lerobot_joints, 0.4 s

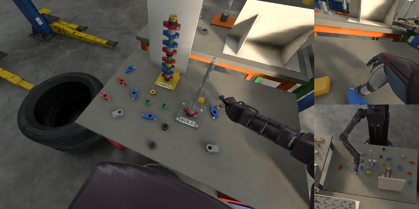R joints 64 37 -102 83 15 -42 130, 591 -124 734, 24 43 -87, 87 -49 0, 43, tips 12 1 104, 13 77 105, 5 37 62, -8 34 55, -18 32 50. Torso joints 629. Base. Head 24 59. Camera 113 26 1335, 47 22 -85, 41 -91 0
{"j1.pos": 64.0, "j2.pos": 36.9, "j3.pos": -102.3, "j4.pos": 83.3, "j5.pos": 14.7, "j6.pos": -42.1, "j7.pos": 130.3, "grip.pos": 54, "thumb_x.pos": 12.2, "thumb_y.pos": 0.9, "thumb_z.pos": 104.4, "index_x.pos": 12.8, "index_y.pos": 77.2, "index_z.pos": 105.3, "middle_x.pos": 5.4, "middle_y.pos": 36.7, "middle_z.pos": 62.0, "ring_x.pos": -8.4, "ring_y.pos": 34.2, "ring_z.pos": 55.2, "little_x.pos": -17.9, "little_y.pos": 32.5, "little_z.pos": 50.0, "t1.pos": 629.5, "forward.pos": 0.0, "left.pos": 0.0, "turn_left.pos": 0.0, "pan.pos": 24.5, "tilt.pos": 58.6}

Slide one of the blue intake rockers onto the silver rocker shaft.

{"j1.pos": 64.1, "j2.pos": 36.7, "j3.pos": -101.6, "j4.pos": 89.2, "j5.pos": 14.1, "j6.pos": -48.1, "j7.pos": 131.3, "grip.pos": 54, "thumb_x.pos": 12.3, "thumb_y.pos": 0.9, "thumb_z.pos": 104.4, "index_x.pos": 12.8, "index_y.pos": 77.2, "index_z.pos": 105.3, "middle_x.pos": 5.4, "middle_y.pos": 36.7, "middle_z.pos": 62.1, "ring_x.pos": -8.5, "ring_y.pos": 34.7, "ring_z.pos": 55.1, "little_x.pos": -17.7, "little_y.pos": 32.5, "little_z.pos": 50.0, "t1.pos": 629.2, "forward.pos": 0.0, "left.pos": 0.0, "turn_left.pos": 0.0, "pan.pos": 24.5, "tilt.pos": 58.6}
